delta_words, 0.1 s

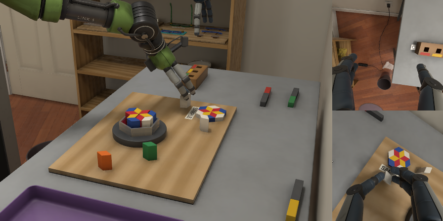R 55 425 1007, 57 82 -8, 23 -25 -94, 12, tips 0 -15 145, 12 15 146, -12 15 147. L 131 345 1429, 9 99 4, -34 7 -94, 126, tips 0 75 145, 12 -74 147, -12 -74 147. Camera 491, 0 43 90, 100 0 0

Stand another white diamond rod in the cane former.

R left 12 up 36 near 13 cw 8 close 12t500502499i500499500m500496499 L right 0 tipaway 0
